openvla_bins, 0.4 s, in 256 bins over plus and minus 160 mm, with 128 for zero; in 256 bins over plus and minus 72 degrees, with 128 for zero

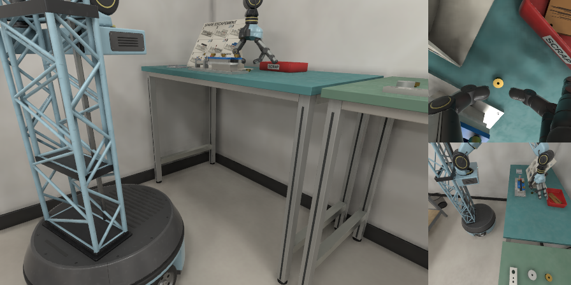R 176 -397 1245, -1 94 35, 94 12 -31, 35, tips 0 -31 158, 30 125 157, 0 28 160, -30 125 157. Base. Camera 951, 1 -94 -35

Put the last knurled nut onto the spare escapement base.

127 150 138 128 128 128 59 128 128 128 128 128 128 128 128 128 128 128 128 128 128 128
